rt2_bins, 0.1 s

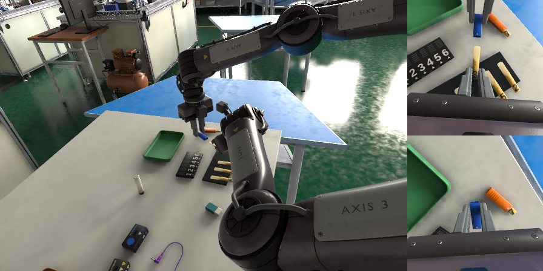R 669 -205 26, 0 0 -100, -49 -87 0, 17. L 556 -141 33, 55 -32 -77, -50 -87 0, 10. Camera 287 433 559, 40 -70 -60, -90 -43 -9

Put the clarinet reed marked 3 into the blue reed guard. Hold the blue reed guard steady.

0 128 128 128 128 128 128 229 130 126 127 128 128 127 237
